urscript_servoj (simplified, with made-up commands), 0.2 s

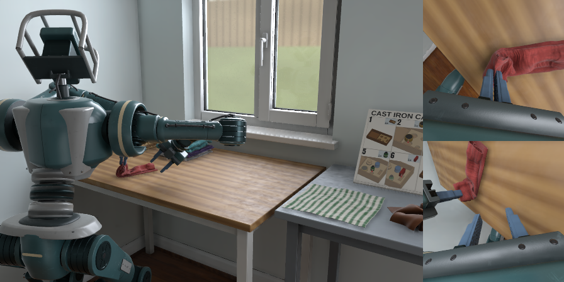R joints 63 92 -77 133 -63 46 28, 320 -207 833, 14 71 -70, 0 -70 -71, 46. L joints 105 1 -108 92 109 -83 102, 372 -33 821, -7 19 -98, 27 -94 -20, 4. Torso joints 263. Base. Camera -1077 -688 1291, 95 18 -24, 18 -98 -1
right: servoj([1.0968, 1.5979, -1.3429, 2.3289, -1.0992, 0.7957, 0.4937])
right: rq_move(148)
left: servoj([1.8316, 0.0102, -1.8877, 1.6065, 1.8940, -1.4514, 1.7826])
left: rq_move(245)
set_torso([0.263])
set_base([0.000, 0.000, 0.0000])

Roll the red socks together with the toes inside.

right: servoj([1.0937, 1.6228, -1.3432, 2.3256, -1.0747, 0.8058, 0.4457])
left: servoj([1.8144, -0.0805, -1.9078, 1.4753, 1.9468, -1.5370, 1.8198])
left: rq_move(255)
